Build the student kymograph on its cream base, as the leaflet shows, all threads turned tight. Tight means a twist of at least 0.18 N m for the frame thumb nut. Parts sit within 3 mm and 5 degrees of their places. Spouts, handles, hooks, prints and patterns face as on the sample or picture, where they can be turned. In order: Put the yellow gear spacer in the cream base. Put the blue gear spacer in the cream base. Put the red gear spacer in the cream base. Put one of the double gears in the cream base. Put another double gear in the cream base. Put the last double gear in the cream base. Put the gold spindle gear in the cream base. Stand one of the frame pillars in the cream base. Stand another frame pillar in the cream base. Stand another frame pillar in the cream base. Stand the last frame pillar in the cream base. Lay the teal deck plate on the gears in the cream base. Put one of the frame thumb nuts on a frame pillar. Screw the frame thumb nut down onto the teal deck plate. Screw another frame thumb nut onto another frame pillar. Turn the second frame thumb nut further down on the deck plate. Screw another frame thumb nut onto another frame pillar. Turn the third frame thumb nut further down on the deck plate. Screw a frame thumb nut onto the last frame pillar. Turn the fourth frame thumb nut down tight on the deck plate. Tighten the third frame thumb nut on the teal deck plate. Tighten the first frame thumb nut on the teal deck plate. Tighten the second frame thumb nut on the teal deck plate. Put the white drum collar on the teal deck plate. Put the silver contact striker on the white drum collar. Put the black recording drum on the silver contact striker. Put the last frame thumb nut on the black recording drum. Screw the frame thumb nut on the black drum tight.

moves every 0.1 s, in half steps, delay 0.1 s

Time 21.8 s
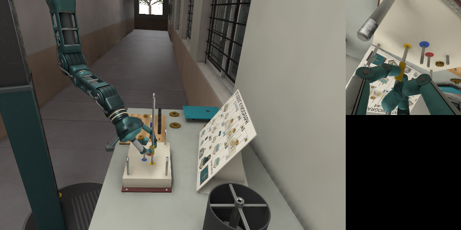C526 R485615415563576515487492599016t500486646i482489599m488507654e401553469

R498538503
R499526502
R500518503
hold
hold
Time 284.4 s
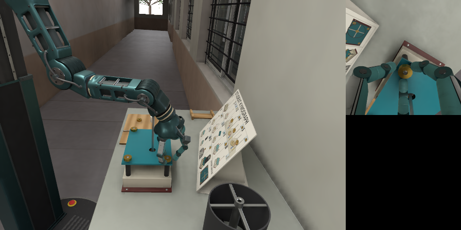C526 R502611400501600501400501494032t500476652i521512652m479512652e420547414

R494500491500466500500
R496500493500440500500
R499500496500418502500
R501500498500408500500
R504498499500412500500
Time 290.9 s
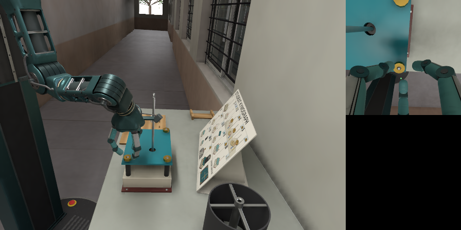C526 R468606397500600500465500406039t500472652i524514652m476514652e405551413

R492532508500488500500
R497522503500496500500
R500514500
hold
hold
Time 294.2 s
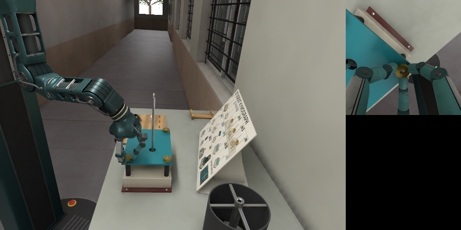C526 R467611398500600500401500483018t500479652i515509651m488507651e389553422

R504498499500536500500m533480470
Rm533479471
Ri464478469m533479471
Ri464478469m533479471
R500500500500500500500i464478469m533479471
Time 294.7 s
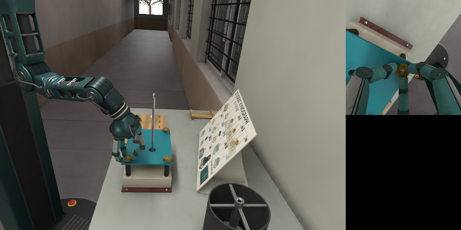C526 R467611398500600500400500497018t500479652i515509651m488507651e388553422

Ri464478469m532479471
Ri464478469m532479471
R502500500i464478468m532479471
R500500500500500500500i464478469m532479471
Ri464478469m532479471
Rt500535478i464477468m531478471
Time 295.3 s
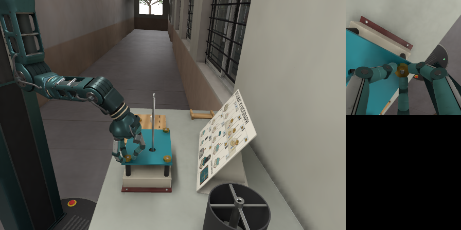C526 R467611398500600500400500495018t500479652i515509651m488507651e388553422

Ri464477468m531478471
Rt500533480i466478471m530480474
Rt500517492i482488489m516489490
Rt500499500i499500500m501500500
Ri501500500m499500500
Rt500499500i501501500m499501500
Rt500499499i501501499m499501499
Rt500498499i502501499m498501499
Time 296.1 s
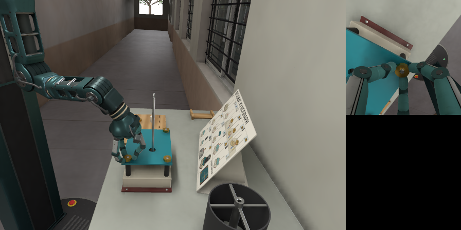C526 R467611398500600501400500495024t500476652i517510652m485508652e388553422

Rt500494500i506504500m491505500
Ri507504501m489506501
Rt500498500i505503501m492504501
Rm497502501
R502494500500502500500t500501500
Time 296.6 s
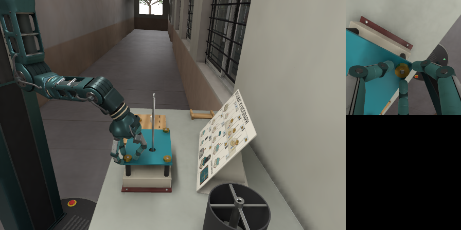C526 R467611398500600501400500496039t500471652i524514652m476514652e388553422

R503484497498506500500
R500472500498500500500
R495462505500488500500
R487460514500474500500
R479466522500458500500
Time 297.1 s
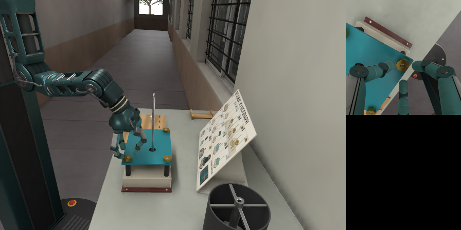C526 R466605398500600500400500491039t500472652i524514652m476514652e388553422

R473472534500446500500
R470474545500442500500
R471478557500440502500
R473480565500440502500
R478484569502440501500
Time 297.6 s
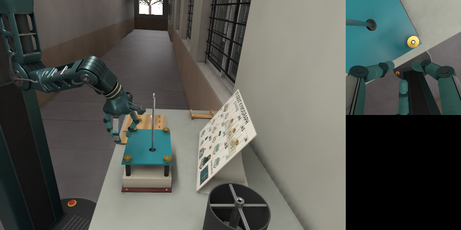C526 R458597412500600499421500439039t500472652i524514652m476514652e384553424

R482486575502440500500
R488490575502440500500
R492494572500440502500
R502502565500440502500
R513514559502440501500
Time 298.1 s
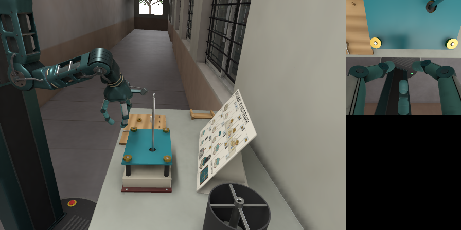C526 R455595431501600499467499406039t500472652i524514652m476514652e386553422

R525528549502440501500
R534536545502440500500
R537540540502444500500
R534540535502452500500
R523540525500464500500
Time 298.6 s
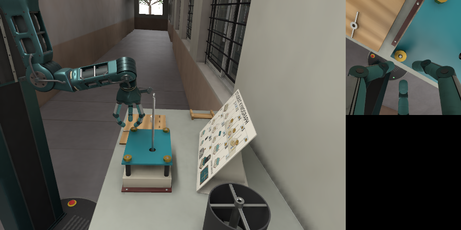C526 R464604443501600500519500402039t500472652i524514652m476514652e401553423

R514536515500478500500
R505528505502490500500
R502518500
R500510498500500500500
R500504500
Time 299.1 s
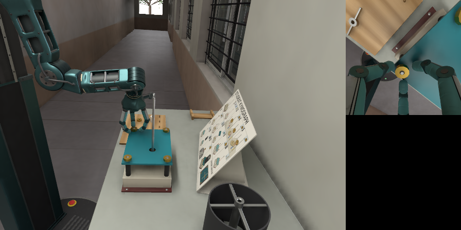C526 R465611445500600500529500404039t500472652i524514652m476514652e405552423

hold
hold
hold
R496500501
hold
hold
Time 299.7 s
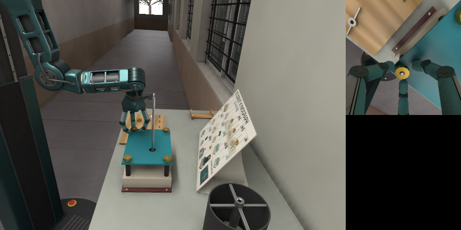C526 R465611445500600500529500404039t500472652i524514652m476514652e404552423

R499500502
hold
R500500500
Rt500502500i498499500m502499500
Rt500504500i496498500m504498500
Rm504498500
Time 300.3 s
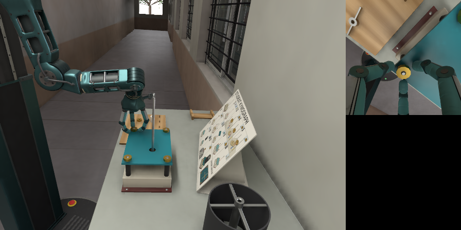C526 R465611446500600500529500404038t500472652i524514652m476514652e404552423

Rt500504500i496498500m504498500
Rt500504500i496498500m504498500
Rt500504500i496498500m504498500
Rt500504500i496498500m504497500
Rt500499500i501500500m504497500
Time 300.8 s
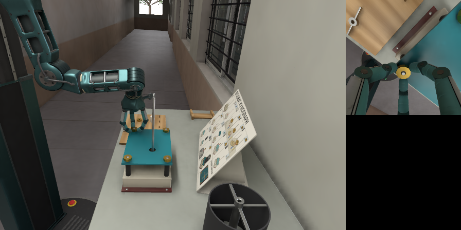C526 R465611446500600500529500404026t500478652i518511652m482510652e404552423

Rt500501500i499500500m501500500
Rt500513494i483490491m516491491
Rt500523488i471483481m527484480
Rt500521489i474485483m526485482
R500500500500506500500t500523488i471484480m529484479
R500500500500534500500
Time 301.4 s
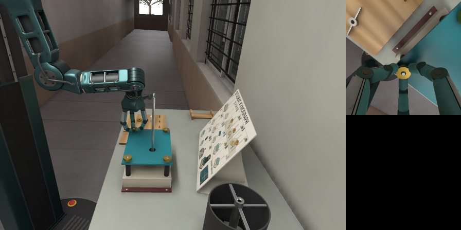C526 R465611446500600500529500404020t500481651i516509652m485509652e404552423

R500500498500566500500
R498498499500582500500t500525486i469482476m532481475
R498498499500584500500t500528483i466480472m535480471
R498500500500574500500t500531480i463479467m538478466
R498498500500560498500i463479468
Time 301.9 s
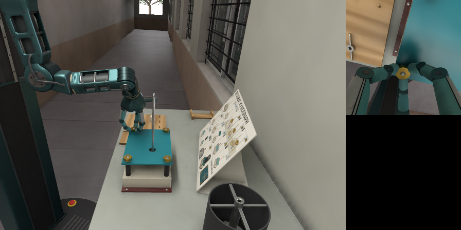C526 R465611446500600500474500403020t500481651i516509651m485509652e395553423

R500498502501536498500i464480470m537479468
Rm535480469
hold
hold
R503498503498514499500
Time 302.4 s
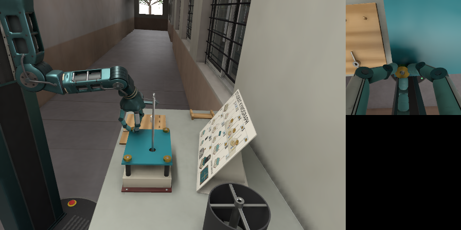C526 R464611445500600500449501414018t500480652i515508651m487508651e390553422

R503498503498528499500
R503498503500534500500
R505498503500534500500
R505498503500522500500
Rt500533479m534479470
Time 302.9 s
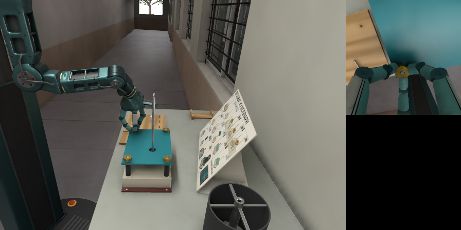C526 R464611445500600500432500427018t500480652i515508651m487508651e387553422

Rm534479470
Rm534479470
R500500502500500500500i465479471m534479470
Ri465479471m534479470
Ri465479471m533479470
Ri465479471m533478470
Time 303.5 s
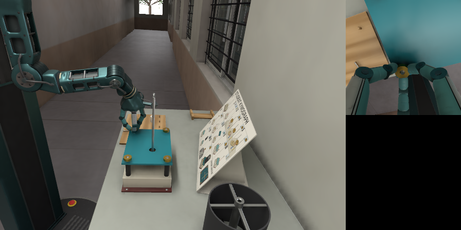C526 R464611446500600500431500428018t500480652i515509651m487508651e387553422

R500500500500500500500i465479471m533478470
Ri465479471m533478470
Ri466479471m533478470
Ri466479471m533478470
Rt500532480i467480473m532479472
Rt500517492i482489489m517489489
Rt500499500i499500500m501500500
Ri501500500m499500500
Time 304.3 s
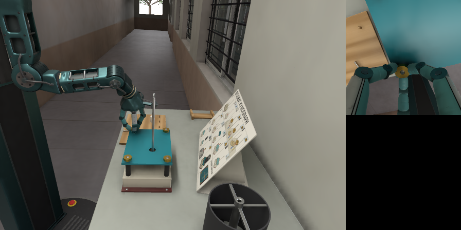C526 R464611445501600500432501427019t500479652i515509651m487508651e387553422

Rt500499500i501501500m499501500
Rt500499499i501501499m499501499
Rt500498499i502501499m498501499
Rt500494500i506504500m492505500
Ri507504501m490506501
Rt500498501m493504502
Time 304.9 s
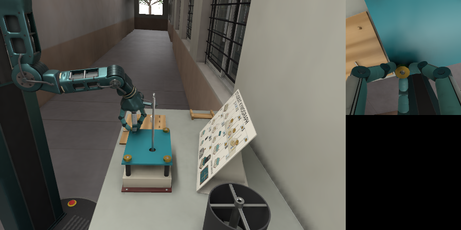C526 R464611446500600500431500428028t500474652i519511651m482510651e387553422

Ri502501501
R502494501500502500500
R504484501500504500500i500500501
R506470500500498500500
R510458499498488500500
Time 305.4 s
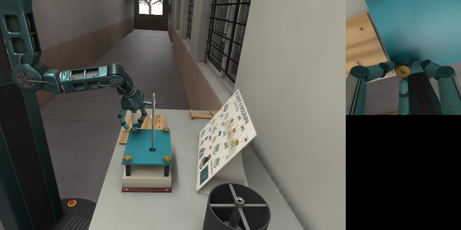C526 R465610446501600500430501429039t500472652i524514652m475514653e387553422

R518452499498472500500
R527456499500456500500
R537464499500446500500
R542474502500442502500
R546482503500440502500
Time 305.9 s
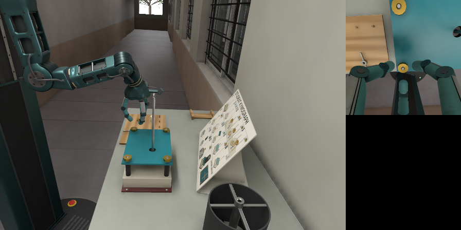C526 R472598446501600500459500409039t500472652i524514653m475514653e402552423

R548486502500438500500
R550490504500438500500
R553496505500440500500
R557506504500440500500
R559520506500440500500
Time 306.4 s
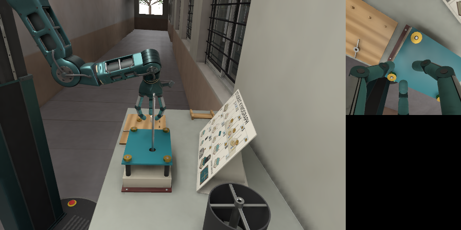C526 R485596447501600500516500401039t500472652i524514653m475514653e425545425

R557536506500444500500
R550548504500450500500
R538550503500460500500
R523546500500474500500
R510538499500486500500
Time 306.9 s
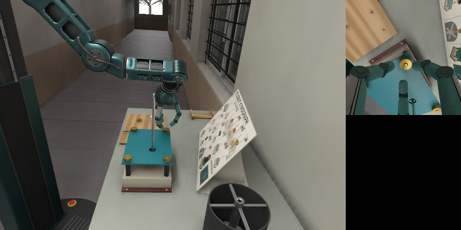C526 R498606448500600500557500418039t500472652i524514653m475514653e446531428

R500524500
R498512500
R498506499
hold
hold
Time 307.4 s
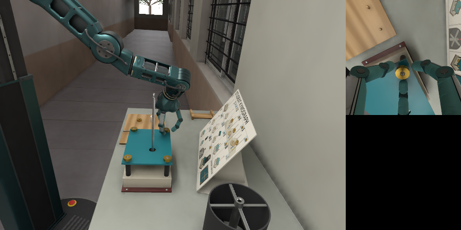C526 R499611448500600500560500420039t500472652i524514653m475514653e449528428

hold
R498502500
R496502501
hold
hold
hold
